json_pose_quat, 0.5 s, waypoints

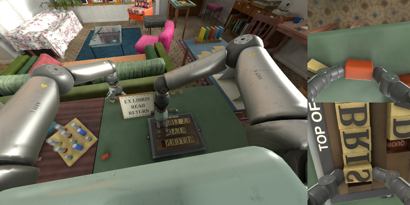R 399 -96 59, -12 0 -99, -99 1 12, 33, tips 0 -27 145, 23 92 138, 0 24 147, -23 92 137. L 673 185 27, 1 2 -100, -20 -98 -2, 34, tips 0 26 145, 23 -101 130, 0 -25 146, -23 -100 132. Base. Head -9 54. Camera 128 -11 682, 57 -9 -81, -15 -99 0
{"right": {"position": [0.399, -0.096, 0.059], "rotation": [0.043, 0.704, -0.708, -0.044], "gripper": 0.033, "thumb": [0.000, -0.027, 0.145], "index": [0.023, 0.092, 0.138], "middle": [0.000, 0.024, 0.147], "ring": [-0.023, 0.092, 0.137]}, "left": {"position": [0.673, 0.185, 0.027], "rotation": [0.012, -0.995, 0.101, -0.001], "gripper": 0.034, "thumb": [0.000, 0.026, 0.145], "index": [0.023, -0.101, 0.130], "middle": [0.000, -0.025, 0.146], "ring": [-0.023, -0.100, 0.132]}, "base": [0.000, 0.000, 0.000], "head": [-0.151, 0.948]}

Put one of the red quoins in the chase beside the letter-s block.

{"right": {"position": [0.396, -0.098, 0.055], "rotation": [0.010, 0.705, -0.709, -0.011], "gripper": 0.039, "thumb": [0.000, -0.031, 0.145], "middle": [0.000, 0.027, 0.147]}, "left": {"position": [0.673, 0.185, 0.045], "gripper": 0.019, "thumb": [0.000, 0.024, 0.144], "index": [0.023, -0.093, 0.137], "middle": [0.000, -0.021, 0.145], "ring": [-0.023, -0.097, 0.134]}, "head": [-0.147, 0.948]}
